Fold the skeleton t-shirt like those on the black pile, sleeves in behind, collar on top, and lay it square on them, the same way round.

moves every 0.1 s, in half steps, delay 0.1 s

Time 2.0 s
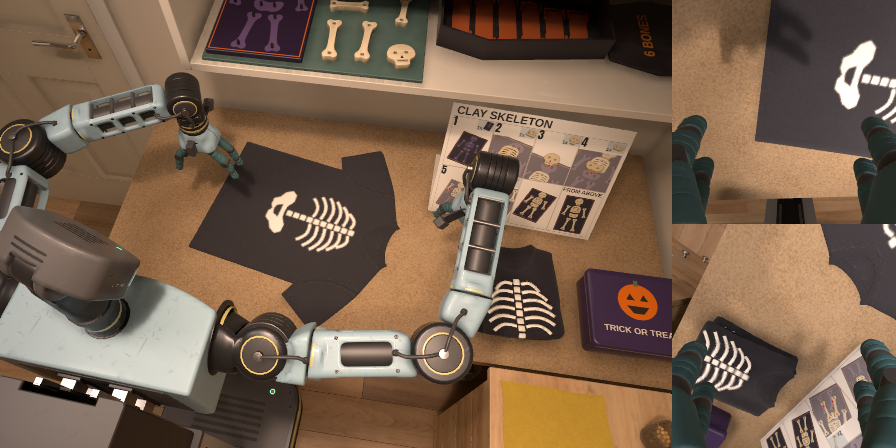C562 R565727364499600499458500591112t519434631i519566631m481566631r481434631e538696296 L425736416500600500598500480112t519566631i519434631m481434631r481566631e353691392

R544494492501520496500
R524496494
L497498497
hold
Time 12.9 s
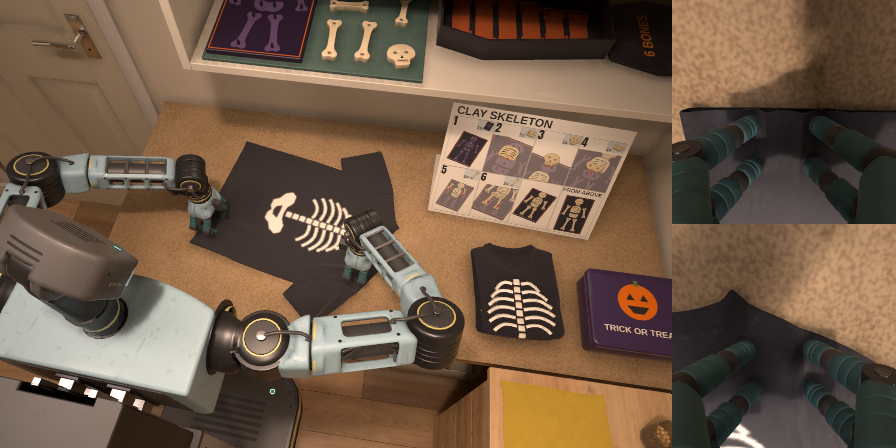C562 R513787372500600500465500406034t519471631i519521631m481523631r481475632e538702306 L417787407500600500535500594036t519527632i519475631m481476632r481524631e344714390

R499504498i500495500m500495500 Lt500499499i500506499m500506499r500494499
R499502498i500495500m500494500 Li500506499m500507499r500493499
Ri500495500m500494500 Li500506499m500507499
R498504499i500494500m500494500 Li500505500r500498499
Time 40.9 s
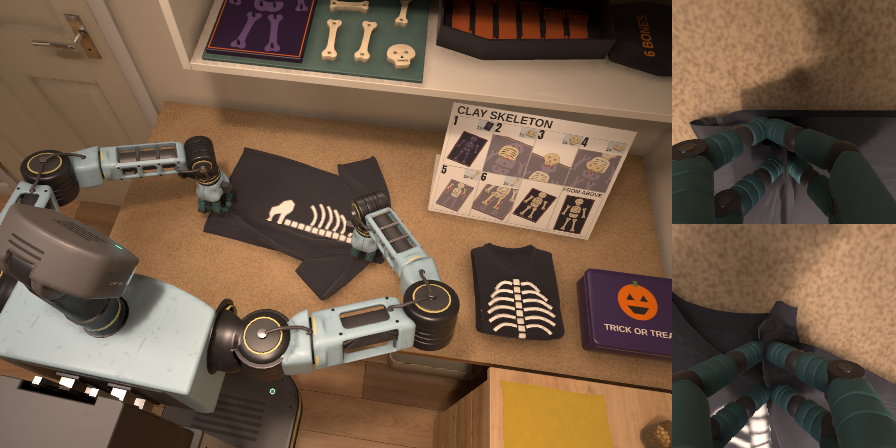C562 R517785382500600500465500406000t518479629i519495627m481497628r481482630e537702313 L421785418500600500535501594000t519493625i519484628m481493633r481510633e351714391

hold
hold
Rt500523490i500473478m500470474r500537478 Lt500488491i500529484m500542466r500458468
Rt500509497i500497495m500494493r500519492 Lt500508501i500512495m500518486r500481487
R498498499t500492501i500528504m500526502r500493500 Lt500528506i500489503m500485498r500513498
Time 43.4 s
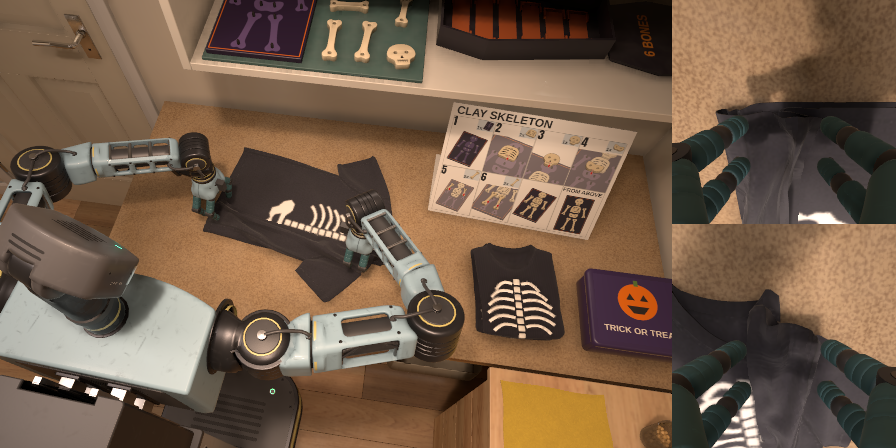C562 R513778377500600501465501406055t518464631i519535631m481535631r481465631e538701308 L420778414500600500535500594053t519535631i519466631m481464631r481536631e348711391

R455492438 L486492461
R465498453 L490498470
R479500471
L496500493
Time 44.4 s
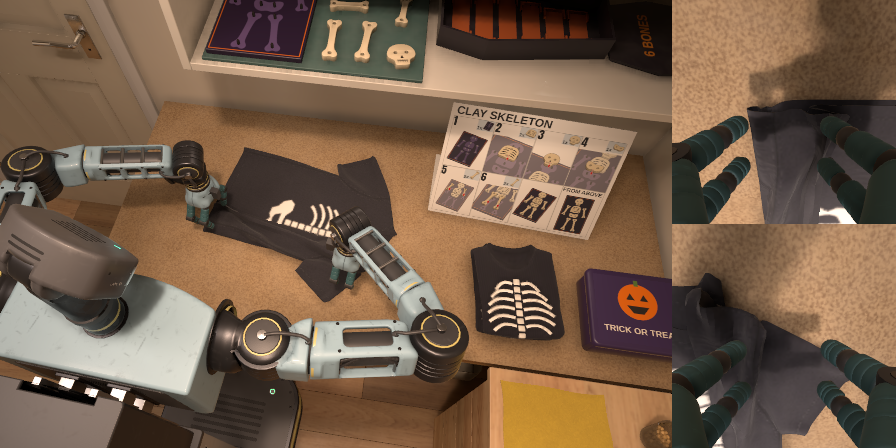C562 R506777367500600500465500406053t518465631i519535631m481535631r481465631e538701300 L418777408500600500535500594052t519534631i519466631m481465631r481535631e344710391

R483524493t500509499i500486498m500486498r500514498 L508524494t500492499i500513498m500512498r500488498
R479530492t500499501i500503501m500503501r500497501 L510530493500494500500t500501501i500498501m500498501r500502501
R476532491 L511534491501494498500
R476532491e500502521 L511534491501492498500i500494501m500495501r500506501
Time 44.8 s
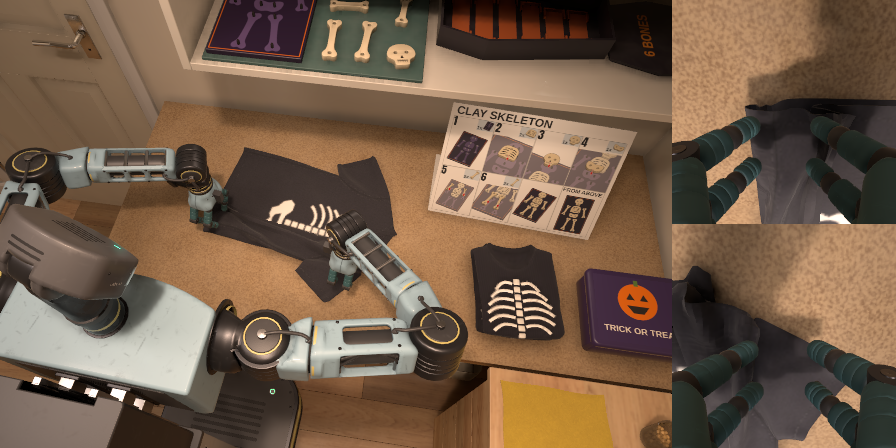C562 R504780366500600500465500406035t518473631i519525630m481524630r481476630e538702301 L419780408500600500533500595036t519527630i519475630m481474630r481525630e346712391

R478530490t500498500i500503500e498500520 L509530490m500497500r500503500
R481524493 L508524492500494500500
R487516494 L505516495
hold
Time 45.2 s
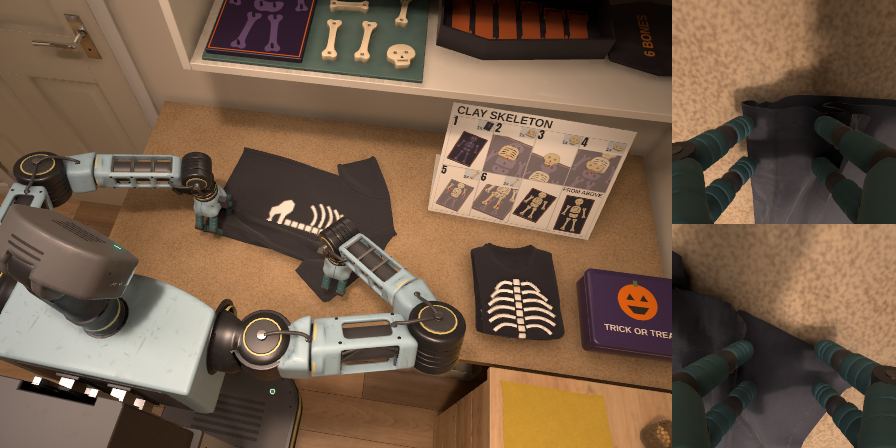C562 R501785365500600500465500406045t518469631i519531631m481531631r481469631e538702304 L421785406500600500529500596045t519531631i519469631m481469631r481531631e348715390

hold
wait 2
L497500497
R499502498 L497502497
R499504498
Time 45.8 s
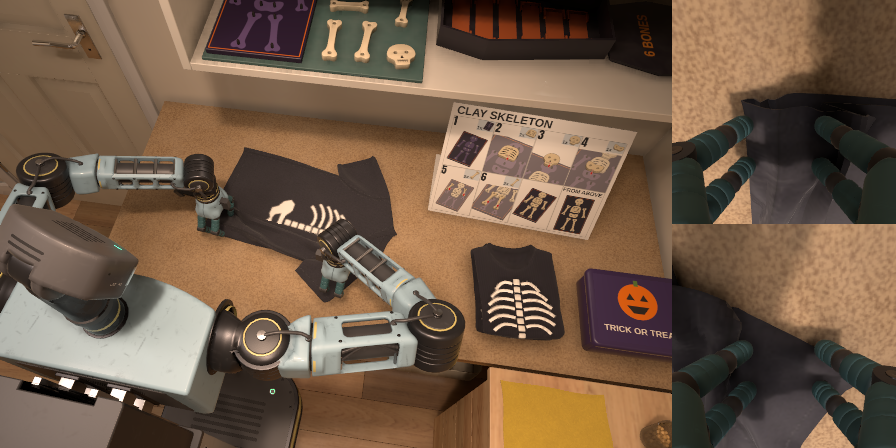C562 R500786364500600500465500406046t518469631i519531631m481531631r481469631e538702305 L422786406500600500528500596045t519531631i519469631m481469631r481531631e348715390

L498504499
R498504499
R498504499
R498504499 L499504498
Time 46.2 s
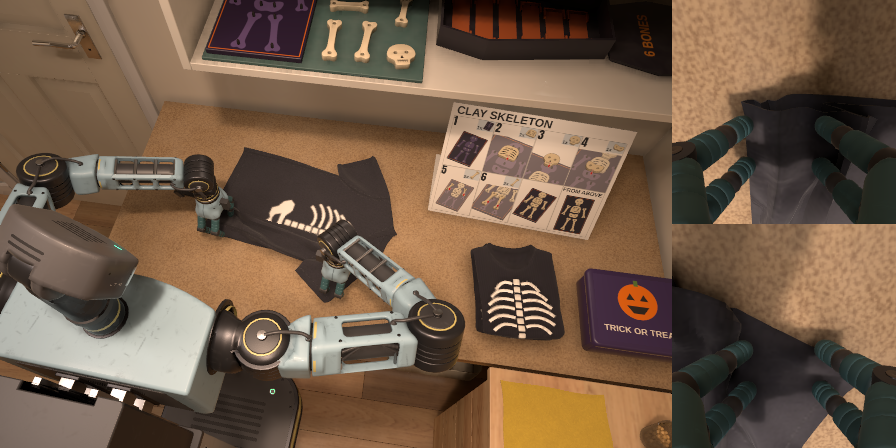C562 R500787364500600500465500406046t518469631i519531631m481531631r481469631e538702305 L422787406500600500528500596046t519531631i519469631m481469631r481531631e348715390

R498504499 Lr500501500
R498506499
hold
Rt500499500r500499500 Lt500500499
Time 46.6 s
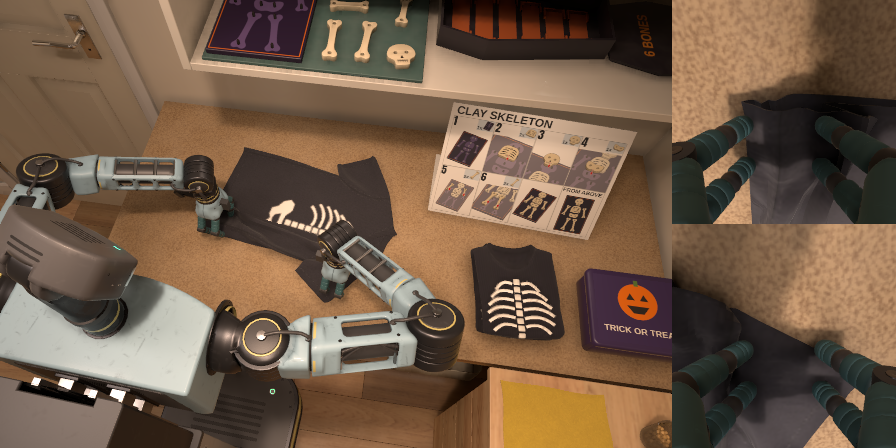C562 R500788364500600500465500406045t518470631i519531631m481531631r481470631e538703305 L422787406500600500528500596046t519531631i519469631m481469631r481531631e349715390

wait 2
Lt499500500
Rt500505500i500495500m500495500r500505500 Lt500496500i500505500m500505500r500496500
R499504498 Lt500496501
Ri500495500 L498504499t500496501i500505500m500505500r500495500
R497502497t500505500i500495500m500499500r500505500 Lt500496500i500505500m500505500
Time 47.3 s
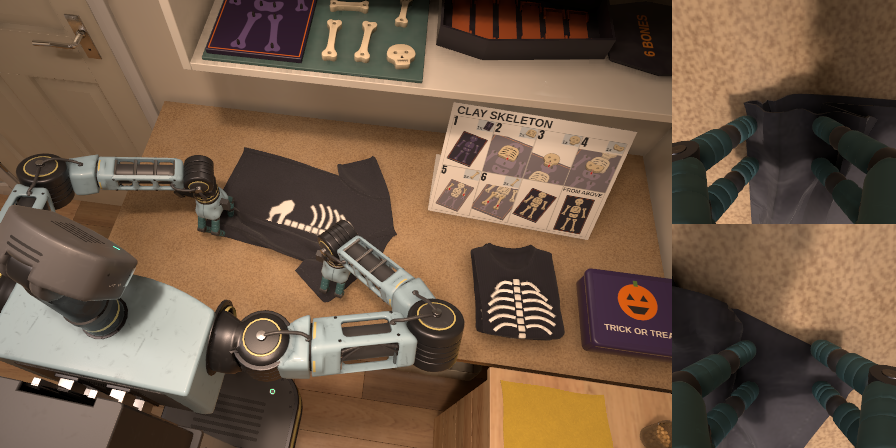C562 R500788365500600500466500406039t518472631i519527631m481531631r481472631e538703305 L422787406500600500528500596040t519529631i519473631m481472631r481530631e349715390

Rt500505500i500495500r500505500 Lt500495500i500505500m500505500r500495500
Rt500505500i500495500r500505500 Lt500495500i500505500m500505500
R497504497t500505500i500495500r500505500 Lt500495500i500505500m500505500r500500501
Rt500505500i500495500m500499500r500505500 Lt500495500i500505500m500505500
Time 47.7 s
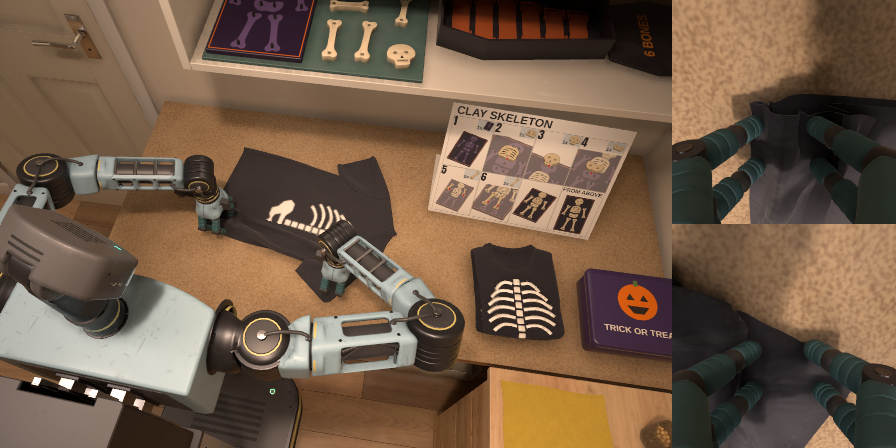C562 R500788365500600501466501406030t518476631i519522631m481531631r481475631e538703305 L422787406500600501528499596030t518524631i519478631m481478631r481529631e348715390

Rt500505500i500495500r500506500 Lt500495500i500505500m500505500
Rt500506500i500495500 Lt500495500i500505500m500506500
Rt500506500i500495500r500506500 Lt500495500i500505500m500506500r500499500
Rt500506500i500495500r500506500 L499506498t500495500i500505500m500506500
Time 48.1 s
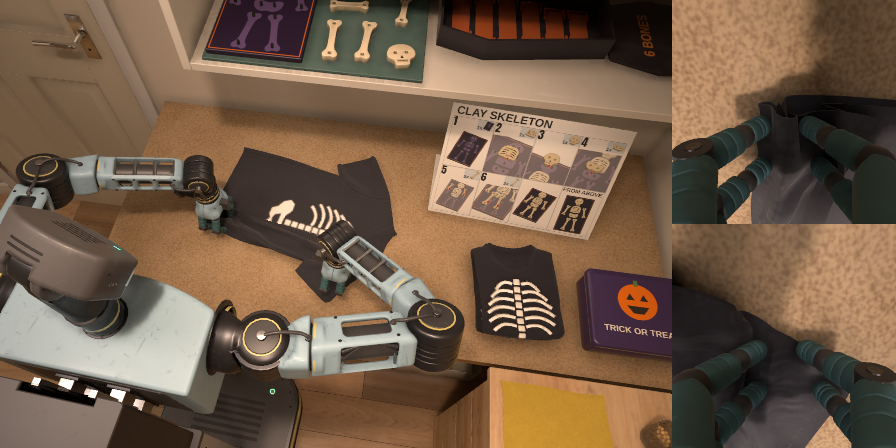C562 R500787365500600501466501406020t518481632i519517631m481531631r481478632e538703305 L422787406500600500528499596018t518518631i519484631m481484631r481530631e348715390

Rt500506500i500495500r500507500 Lt500495500i500505500m500506500
R497502495t500507499i500495500r500507499 Lt500495500i500505500m500506500
R497504495t500507499i500494500r500508499 L499504498t500495500i500505500m500506500
Rt500507499i500494500r500508499 Lt500495500i500505500m500506500
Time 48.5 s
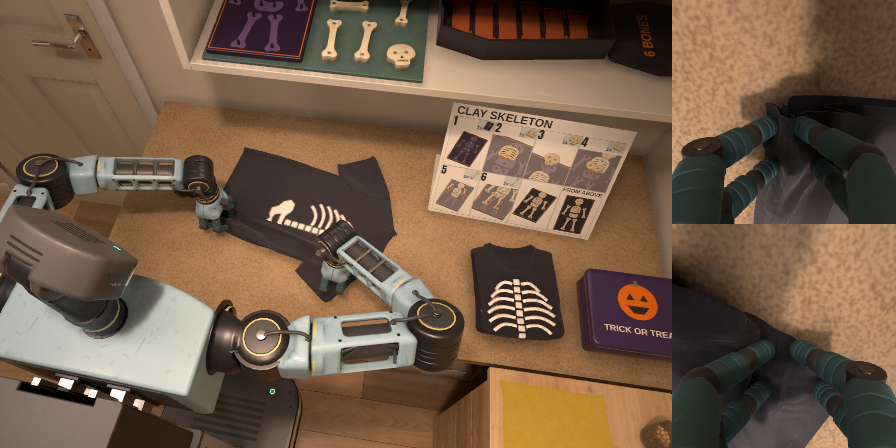C562 R500787365500600501465501406008t518487631i519511631m481531631r481482632e538703305 L422787406500600500528499596007t518512631i519489631m481490632r481530631e348715390

Rt500505500i500494500 Lt500494500i500506500m500506500
Rt500505500i500494500r500506500 Lt500494499i500506499m500506499
Rt500505500i500498499m500501500r500506500 Lt500497499i500507499m500506499
R500504500t500506500r500506500 Lt500496499i500504498m500502499
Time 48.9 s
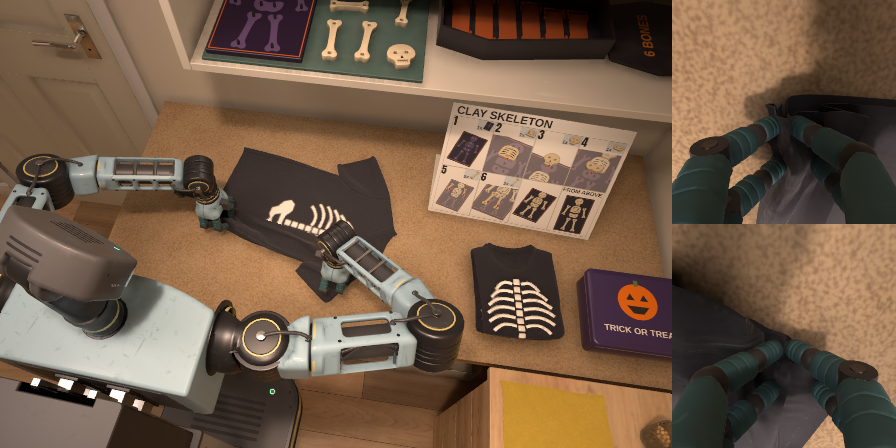C562 R500787364500600500465500406000t518492632i519509632m481530631r481490632e538703305 L422787406500600500528500596003t518510632i519491633m481497631r481530631e349715390

Rt500502500r500506500 Lt500485493i500521489m500517490r500480495
Rt500501499r500506500 Lt500475485i500535475m500530477r500464485
Rr500506499 L497506497t500468478i500544463m500536467r500455476
Rt500507497i500489496m500491499r500509496 Lm500531471r500462478
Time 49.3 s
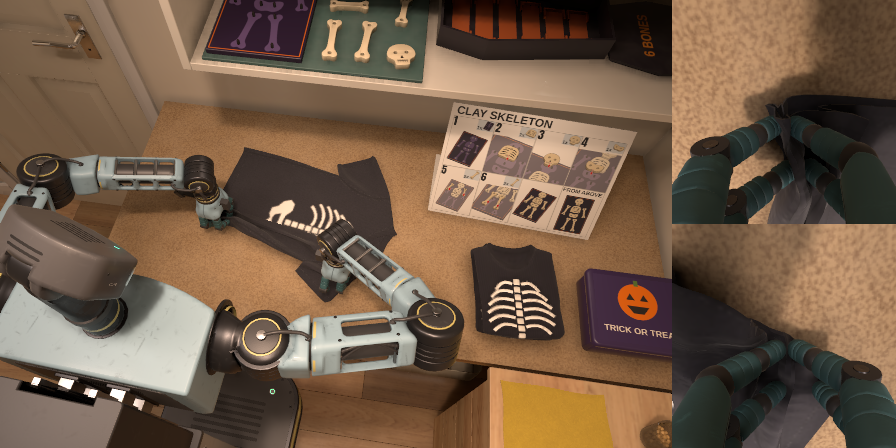C562 R500787365500600500465501406000t518494632i519510632m481531631r481494632e538703305 L422787406500600500528500596000t519509632i519492632m481504627r481521629e349715390

R499502498t500519490i500473484m500473491r500524484
R499502498t500528482i500461471m500459481r500534471
Rt500531478i500457464m500462478r500531471
R499504498m500464479
Rt500530479
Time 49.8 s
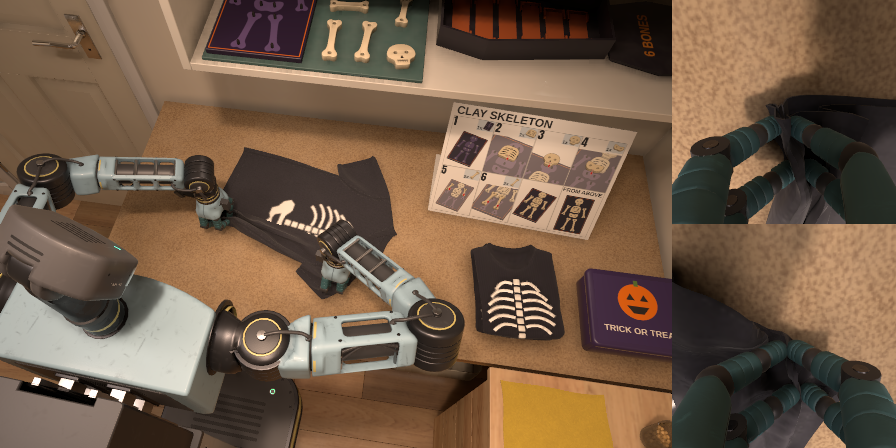C562 R500787364500600500465500406000t518496630i519508631m481520629r481505627e538703305 L422787406500600500528500596000t519509632i519492632m481504627r481521629e349715390

Ri500458465
hold
hold
hold
hold
hold
R499504498
hold
hold
L498506499
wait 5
R498496499 L497498497
R498488501 L497492497
R499474504499498502500 L495482496
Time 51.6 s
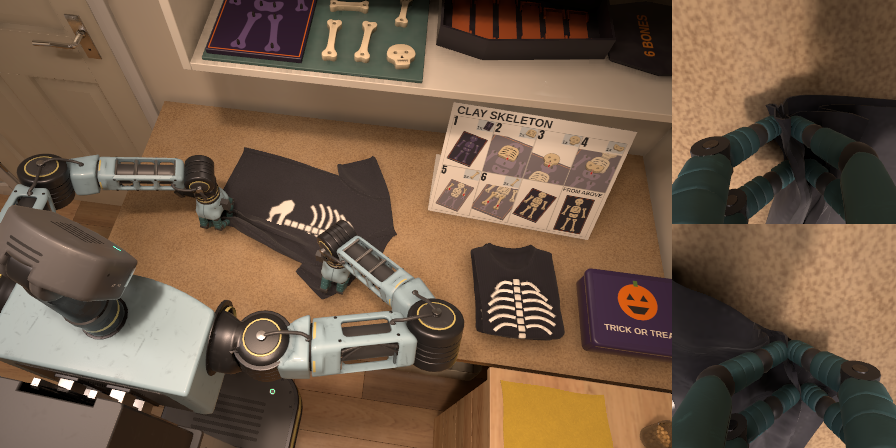C562 R500788364500600500465500406000t518497630i519508631m481520629r481505627e538703305 L422787406500600500528500596000t519509632i519492632m481504627r481521629e349715390

R499460504 L495470496
R498448506500498500500 L493460496
R500438508 L493452496
R499432510 L493448496
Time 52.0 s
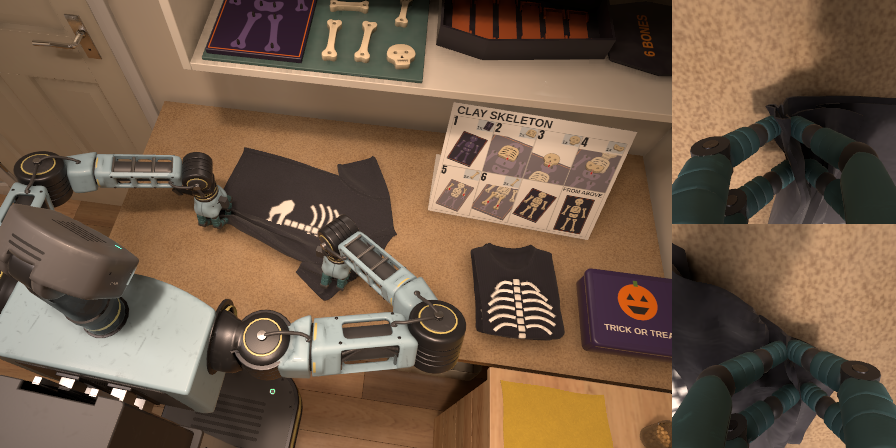C562 R500782365500600500466500406000t518497630i519508631m481520629r481505627e538702304 L421783406500600500528500596000t519509632i519492632m481504627r481521629e347714390

R501428513500498500500 L493444496
R501426513 L493442496
R501424513 L493440494
R501426511498498499500 L493442496
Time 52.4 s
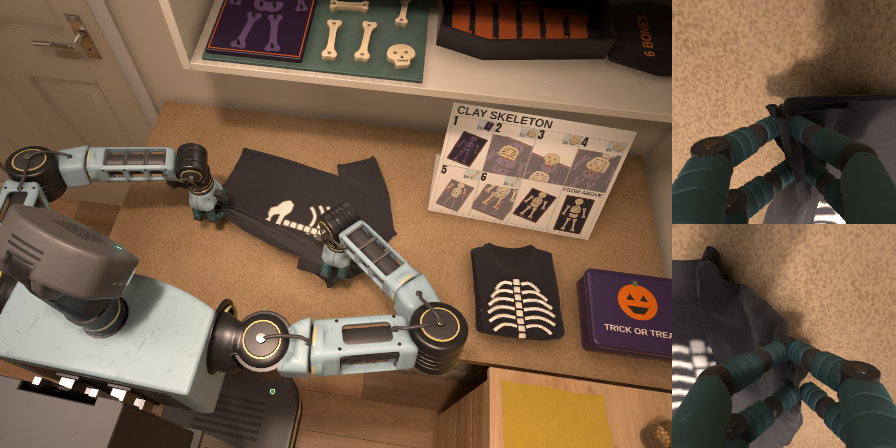C562 R500771368500600500467500406000t518497630i519508631m481520629r481505627e538700303 L420775405500600500528500596000t519509632i519492632m481504627r481521629e346710391

R499430510 L493446494
R499438510 L493452496
R500446508500498500500 L493458496
R500456506 L495466496
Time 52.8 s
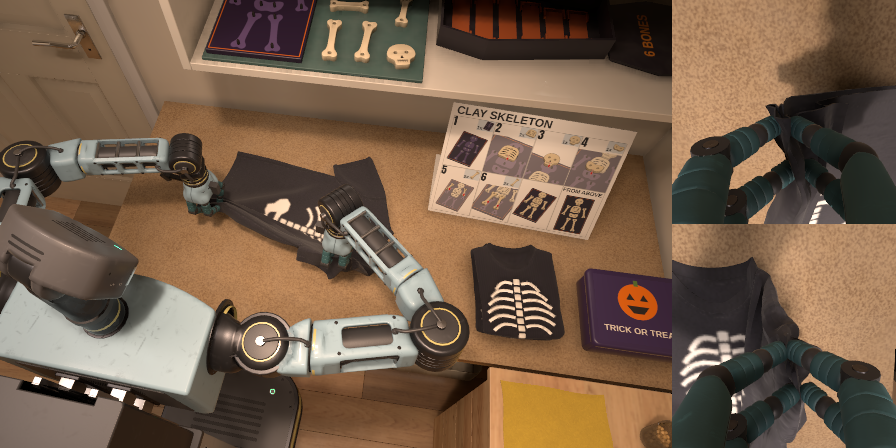C562 R501760369500600500468500405000t518497630i519508631m481520629r481505627e538698303 L420766405500600500528500596000t519509632i519492632m481504627r481521629e344706391

R499466504500498500500 L497474497
R498480501 L497484497
hold
hold
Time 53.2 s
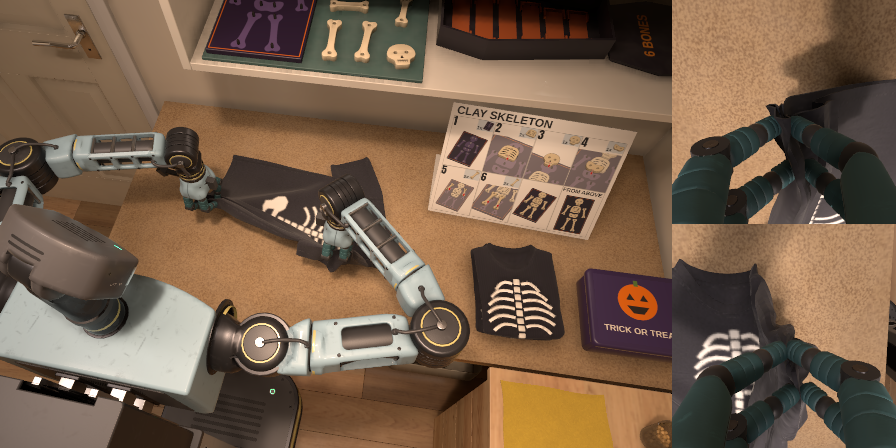C562 R501754370500600500469500405000t518497630i519508631m481520629r481505627e538697304 L419761404500600500528500596000t519509632i519492632m481504627r481521629e344704391

hold
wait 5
R499496498 L498496499
R499488498e499484502 L498488499e500488500
R499474498e499470502 L498474499e500474500
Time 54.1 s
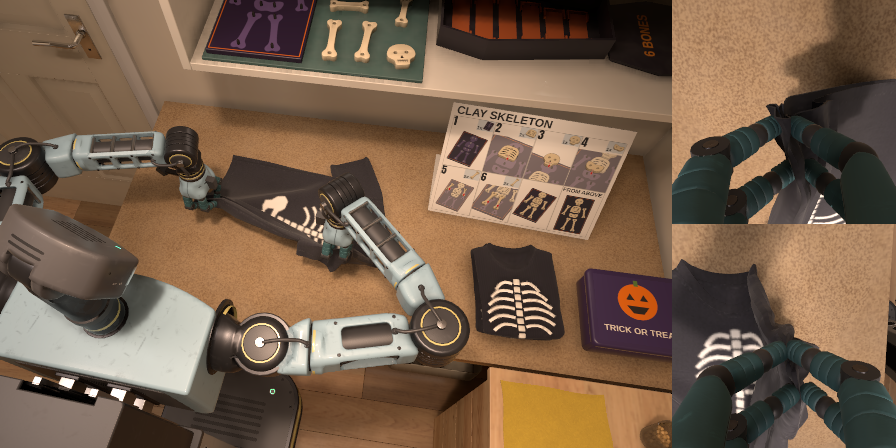C562 R501753371500600500469500405000t518497630i519508631m481520629r481505627e538697304 L419761405500600500528500596000t519509632i519492632m481504627r481521629e344704391

R497458497e499454502 L499460498e500458500
R497444497e499448504 L497446497e500448500
R496432499e499444504 L497434497e500442500
R498434499e499444504 L496434499e500442500
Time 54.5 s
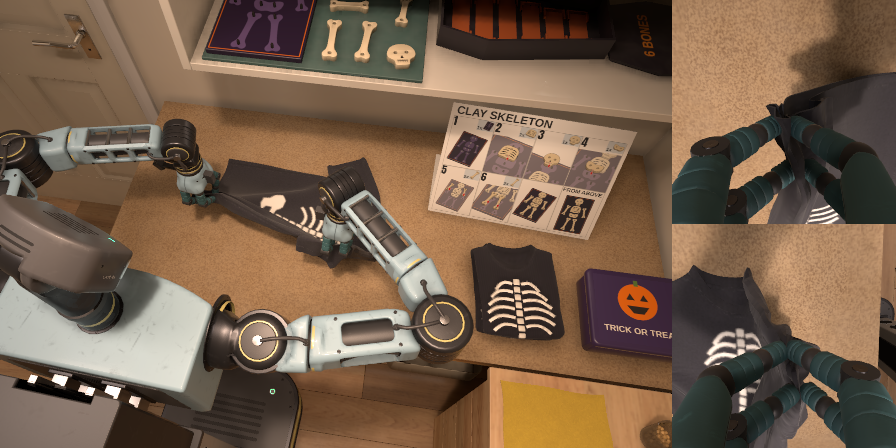C562 R501746371499600500469500405000t518497630i519508631m481520629r481505627e538691304 L419754405500600500528500596000t519509632i519492632m481504627r481521629e344698391

R498440499e499446504 L498440499e500444500
R499448498e499450502 L498446499e500450500
R499454498e499454502 L499454498e500456500
R499458498e499458502 L499458498e501460498
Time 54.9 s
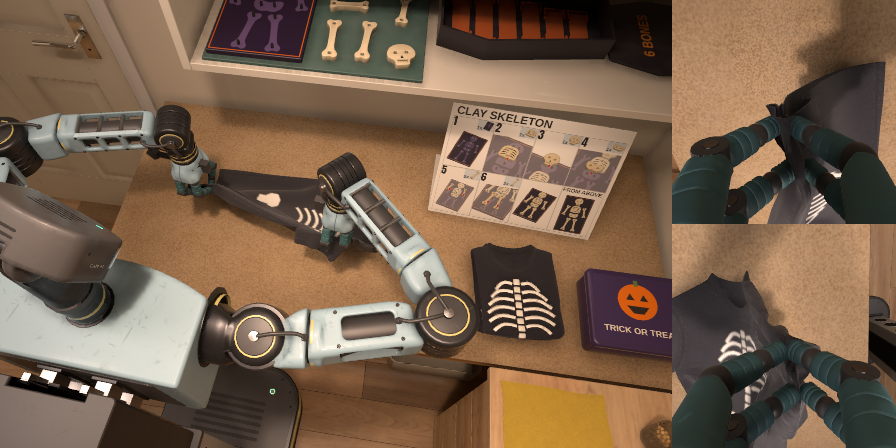C562 R501737371500600500469500405000t518497630i519508631m481520629r481505627e538682304 L419744405500600500528500596000t519509632i519492632m481504627r481521629e344689391

R497452497e499454504 L497454497e500454500
R497452497e499452504 L497452497e500452500
R496452499e499452504 L497454497e501454498
R496450499e499450504 L496452499e500452500
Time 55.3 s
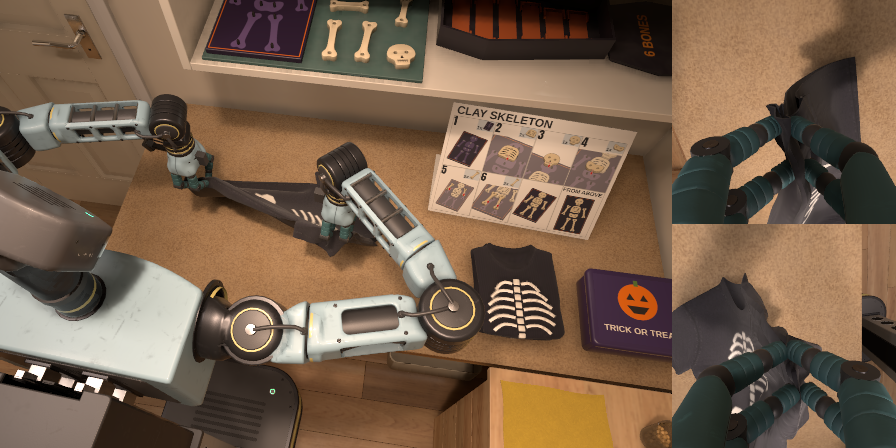C562 R501729371500600500469499405000t518497630i519508631m481520629r481505627e538675304 L419737405500600500528500596000t519509632i519492632m481504627r481521629e344682391

R498450499e499450504 L498452499e500452500
R499454498e499454502 L498454499e500456500
R499458498e499458502 L499458498e500460500
R497466497e499462502 L499464498e499464498
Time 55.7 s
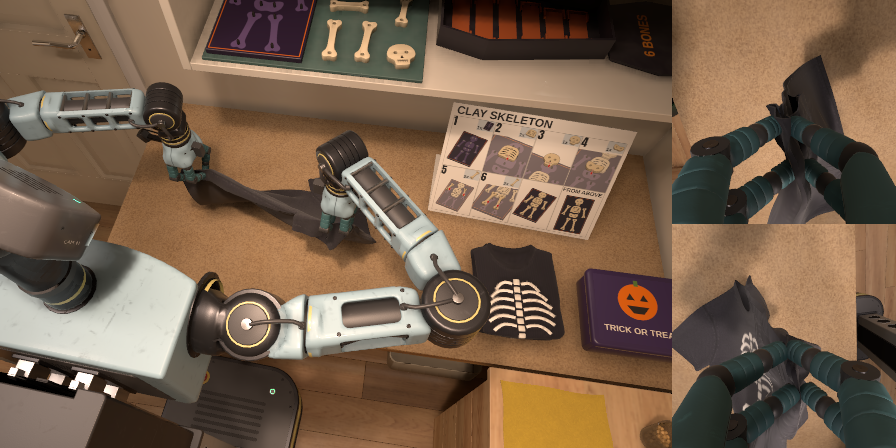C562 R501722371500600500469500405000t518497630i519508631m481520629r481505627e538667304 L419729405500600500528500596000t519509632i519492632m481504627r481521629e344674391

R496476499e501466504 Le500470500
hold
L496496499
hold
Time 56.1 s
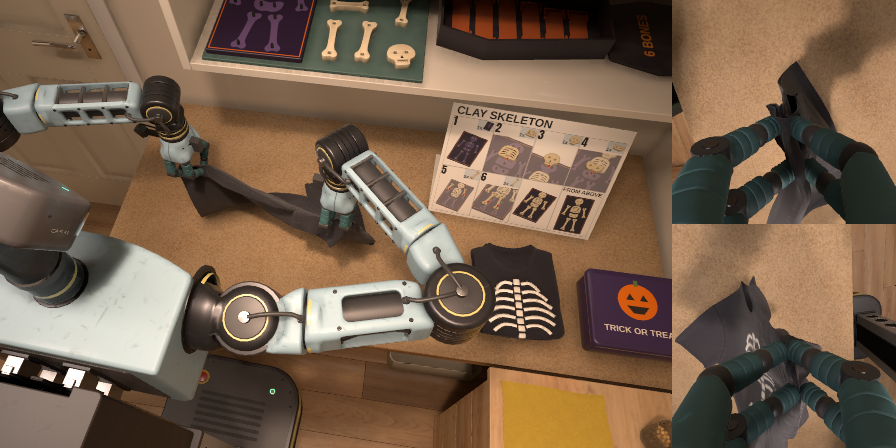C562 R501718371500600500469499405000t518497630i519508631m481520629r481505627e538662304 L419726405500600500528500596000t519509632i519492632m481504627r481521629e344669391

hold
hold
hold
hold
R499498498
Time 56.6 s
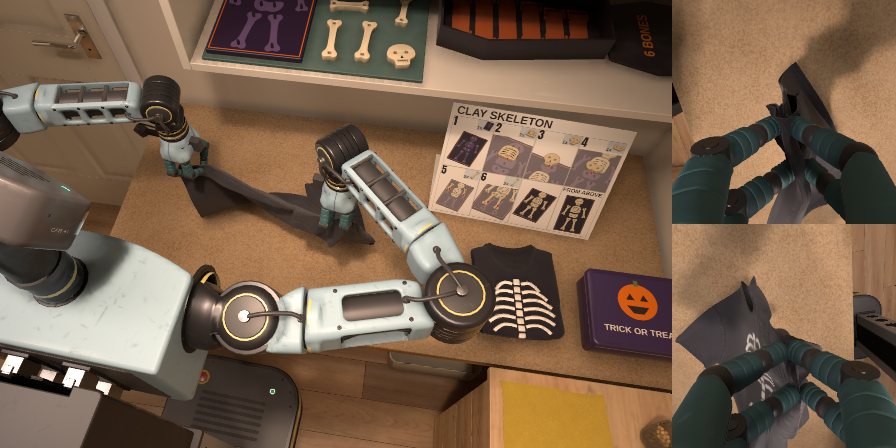C562 R501718371500600500469500405000t518497630i519508631m481520629r481505627e538661304 L419726405500600500528500596000t519509632i519492632m481504627r481521629e344669391

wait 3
R495494496 L495494496
R493488496 L493490494
R489482495 L488486490501500498500
R488476492500498500500 L483480487
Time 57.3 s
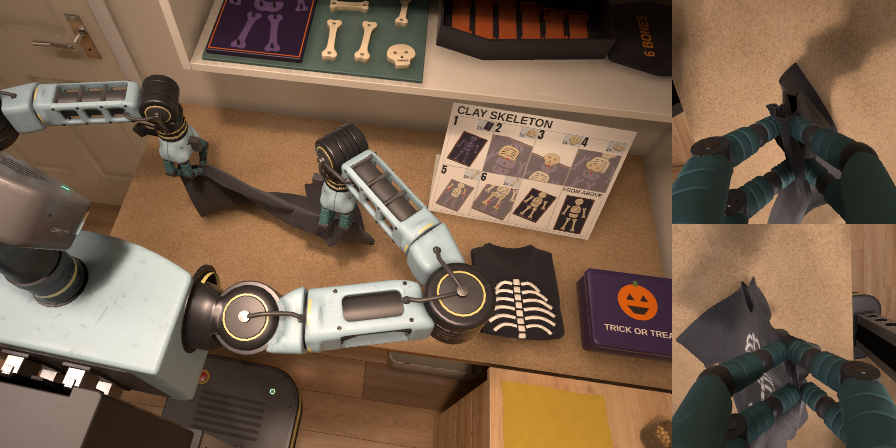C562 R501718370499600500469499405000t518497630i519508631m481520629r481505627e538661304 L419725404500600500528500596000t519509632i519492632m481504627r481521629e343668391

R484470489 L478474483
R480464488 L475468478500498500500
R475458485500498500500 L470464473
R472452482500496500500 L467460468
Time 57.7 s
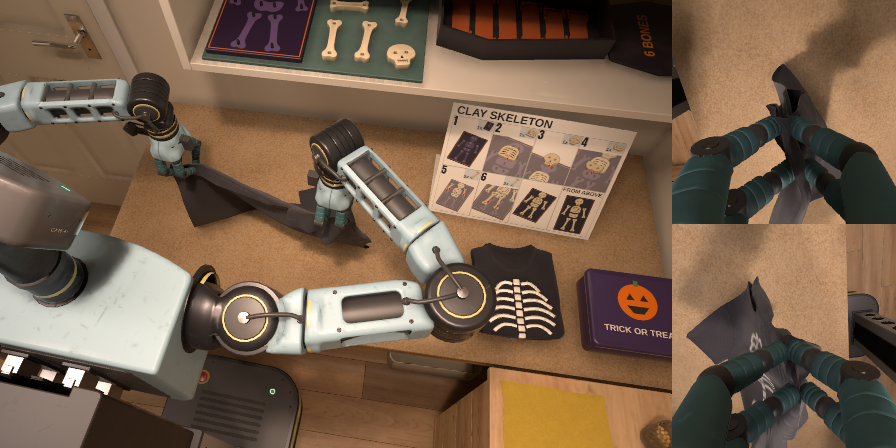C562 R498713369499600500469500405000t518497630i519508631m481520629r481505627e538661304 L416721402501600500528500596000t519509632i519492632m481504627r481521629e340667391

R469446477500496500500 L463454462500498500500
R468442474500496500500 L458450457
R464438471500496500500 L453446452500496500500
R463434469498496499500 L453444447
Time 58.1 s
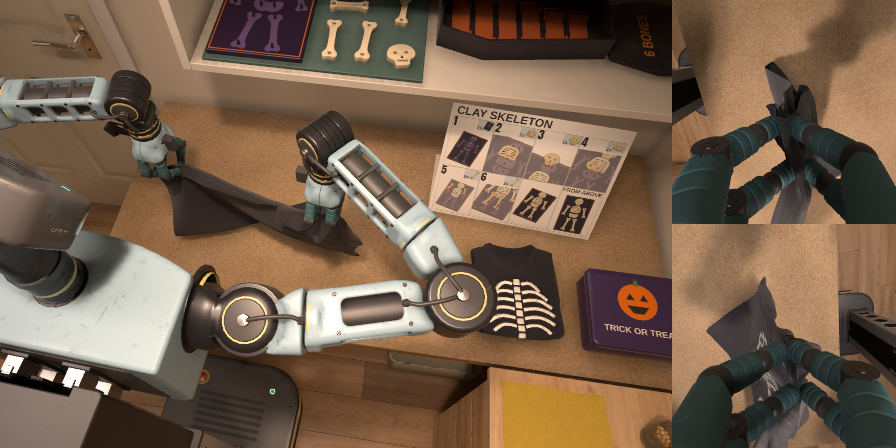C562 R494704366500600500471500404000t518497630i519508631m481520629r481505627e538659304 L410714396501600501527499596000t519509632i519492632m481504627r481521629e334664389

R462432466498496499500 L449442444
R462430466498494499500 L450440442498496501500
R460430466 L448440440
R460430464500496500500 L448440435
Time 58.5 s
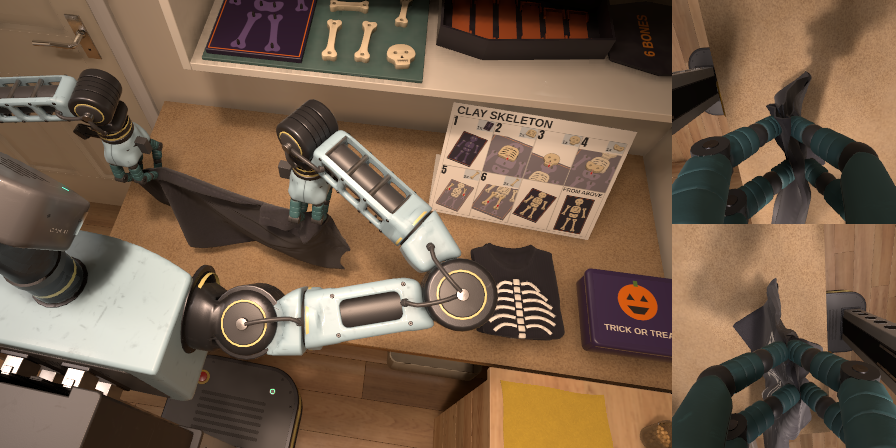C562 R488693361500600500474500403000t518497630i519508631m481520629r481505627e538656306 L402704387501600501525499597000t518509632i519492632m481504627r481521629e327661387

R461430462500496500500 L448440435499498502500
R461432462500496500500 L448442433499496502500
R463434462498494499500 L450442436
R464438465 L453446439
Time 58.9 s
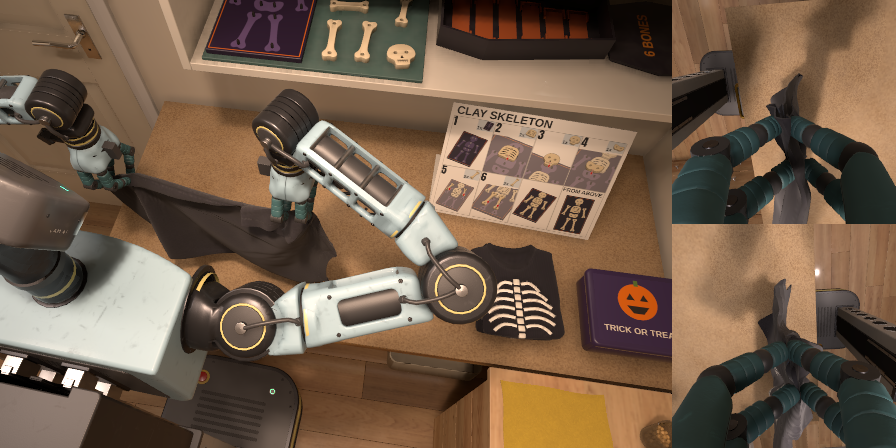C562 R481682355500600501476501403000t518497630i519508631m481520629r481505627e537652308 L394695377501600501523499597000t518509632i519492632m481504627r481521629e320657383

R466442467e489462516 L456448442498498499500
R469446469499496502500 L459452445498498499500
R471450471 L462458450
R475456472500496500500 L465462453498498501500
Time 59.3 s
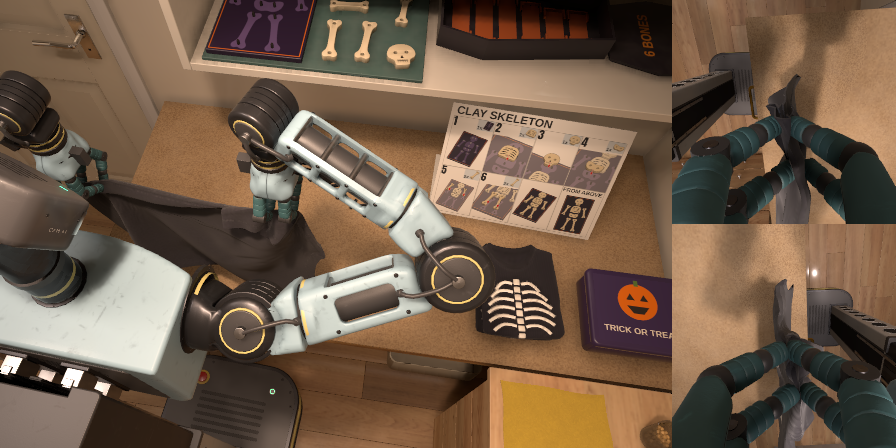C562 R476673350500600500478500402000t518497630i519508631m481520629r481505627e535646311 L387686368501600501522499598000t518509632i519492632m481504627r481521629e314653379

R477462477 L472468461
R483468481 L476472466498498501500
R485476485 L482478474
R491482489 L486484482
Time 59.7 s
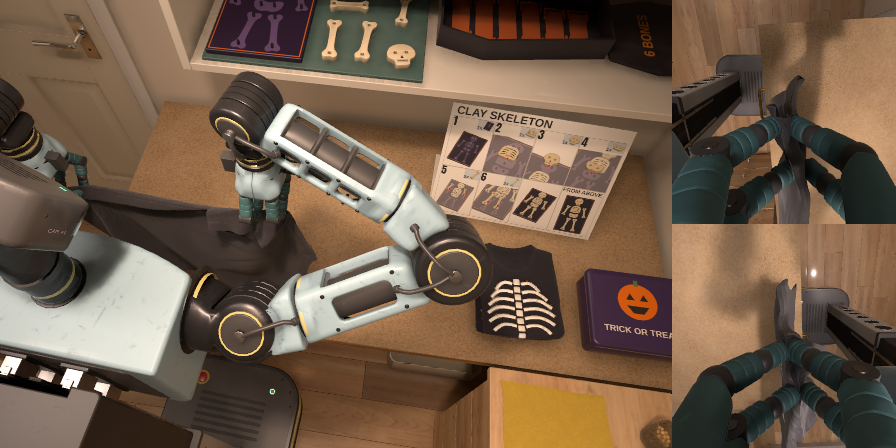C562 R473666347500600501480501402000t518497630i519508631m481520629r481505627e533642312 L382681362501600500521499598000t518509632i519492632m481504627r481521629e311650375

R494490492 L491490487
hold
hold
hold
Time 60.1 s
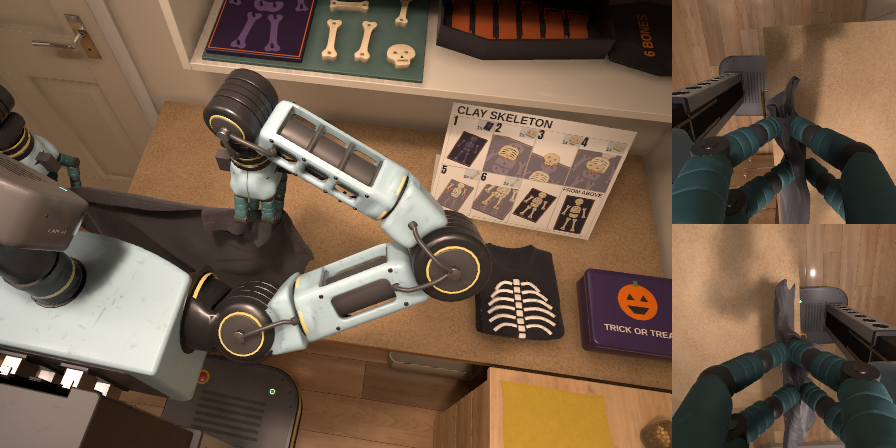C562 R472665346500600500480500402000t518497630i519508631m481520629r481505627e533641313 L381680360500600500521500598000t518509632i519492632m481504627r481521629e310649374

hold
hold
R499498496
hold
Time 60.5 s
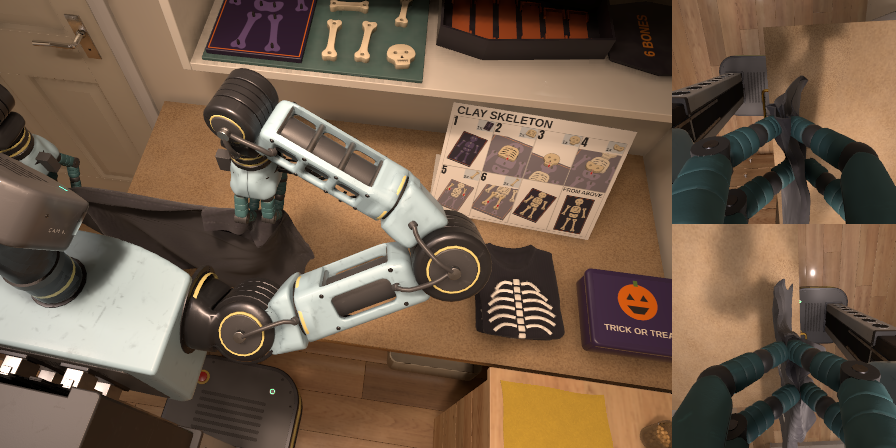C562 R472665346500600500480500402000t518497630i519508631m481520629r481505627e533641313 L381680360500600500521500598000t518509632i519492632m481504627r481521629e310649374

R501500496
R501500496
hold
hold
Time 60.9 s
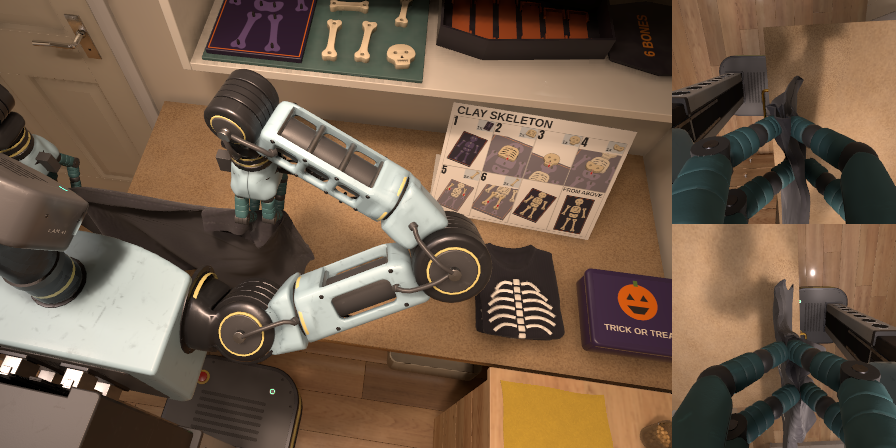C562 R472665346500600500480500402000t518497630i519508631m481520629r481505627e533641313 L381680360500600500521500598000t518509632i519492632m481504627r481521629e310649374

hold
hold
hold
hold
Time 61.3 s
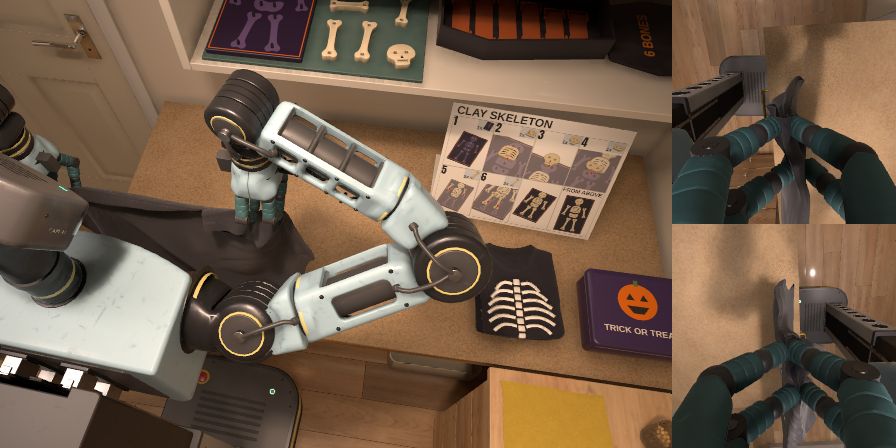C562 R472665346500600500480500402000t518497630i519508631m481520629r481505627e533641313 L381680360500600500521500598000t518509632i519492632m481504627r481521629e310649374

hold
hold
hold
hold
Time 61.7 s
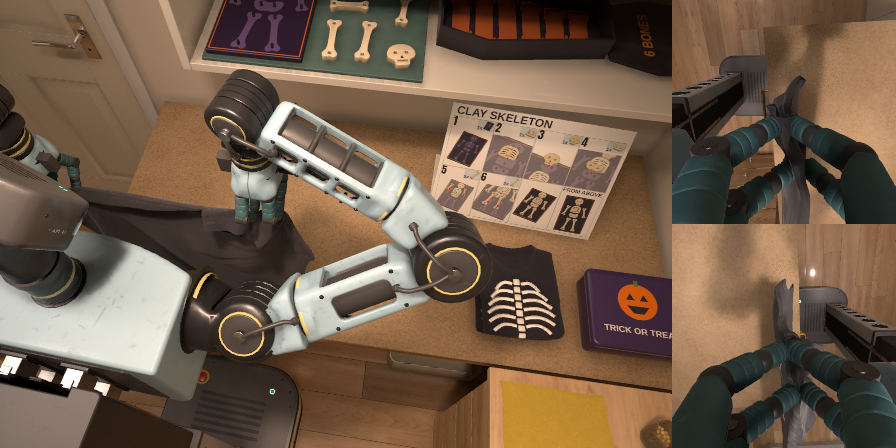C562 R472665346500600500480500402000t518497630i519508631m481520629r481505627e533641313 L381680360500600500521500598000t518509632i519492632m481504627r481521629e310649374

hold
hold
hold
R500512500500498500500 L500512500502498501500
R499524504 L501518502
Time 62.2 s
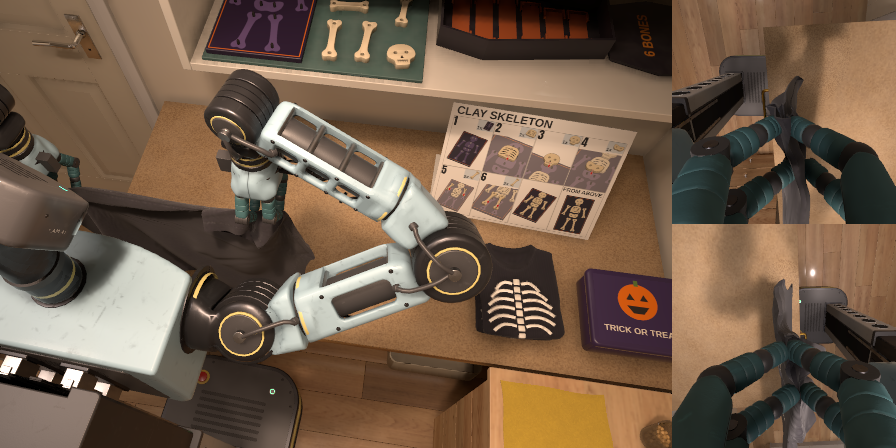C562 R472665346500600500480500402000t518497630i519508631m481520629r481505627e533641313 L381680360500600500521500598000t518509632i519492632m481504627r481521629e310649374

R499524502
hold
hold
R499500498
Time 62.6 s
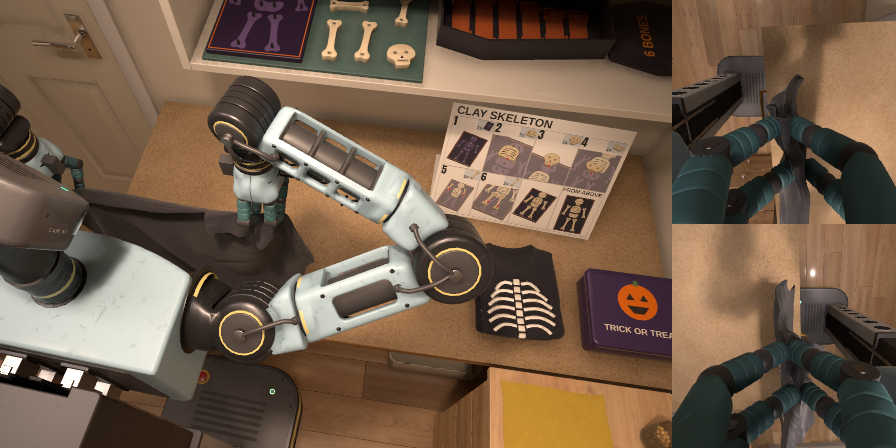C562 R472668347500600500480500402000t518497630i519508631m481520629r481505627e533642313 L381682361500600500520500598000t518509632i519492632m481504627r481521629e310650375

hold
hold
hold
hold
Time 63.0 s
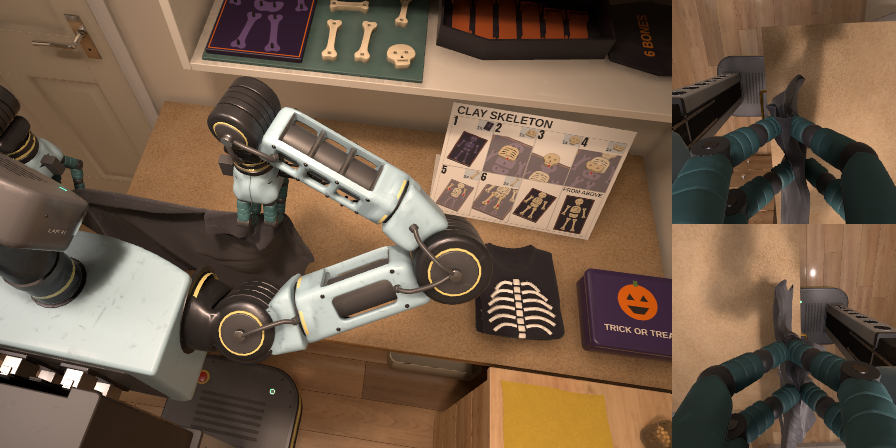C562 R472668346500600500480500402000t518497630i519508631m481520629r481505627e534642313 L381682361500600501520499598000t518509632i519492632m481504627r481521629e310650375

L499500498
hold
hold
hold
hold
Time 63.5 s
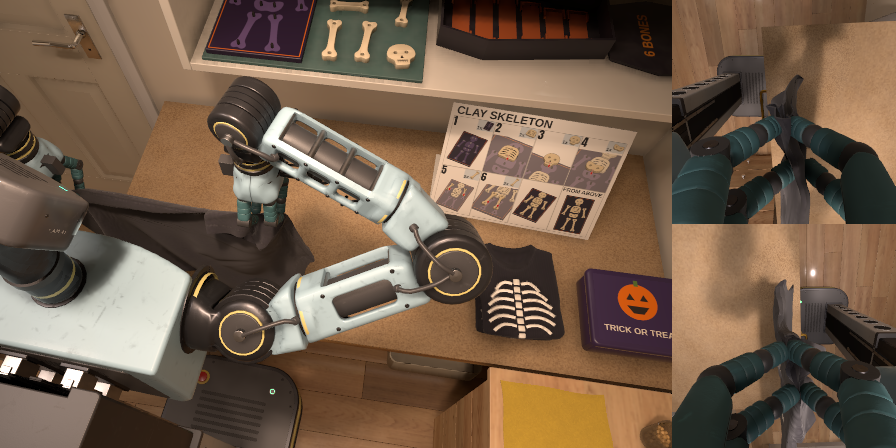C562 R472668347500600500480500402000t518497630i519508631m481520629r481505627e534642313 L381682361500600501520499598000t518509632i519492632m481504627r481521629e310650375

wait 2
R500510506 L501510513
R502522515 L501524525498500499500
R503532526 L502534536
R505534533 L504542537
R507536535500500500500 L506546537
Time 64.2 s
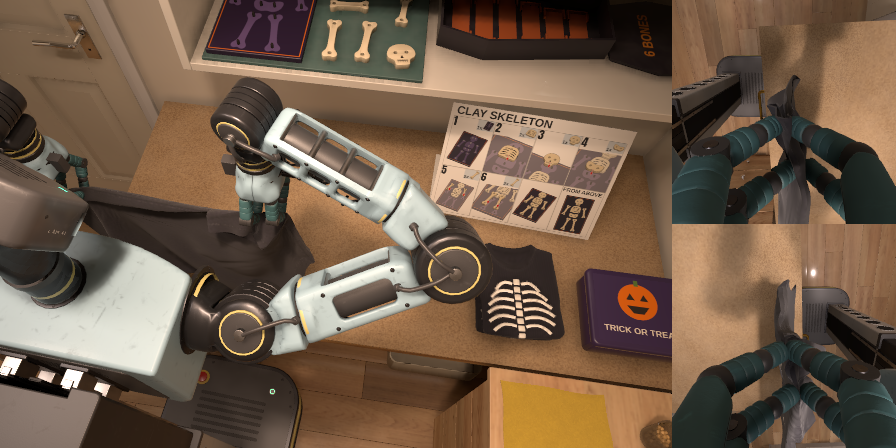C562 R472671349500600500480500402000t518497630i519508631m481520629r481505627e534643313 L382685364500600500520500598000t518509632i519492632m481504627r481521629e309653375

R506538537 L508548538
R508540538 L510550538
R508542540 L509552540e501518502
R508544544 L510554544
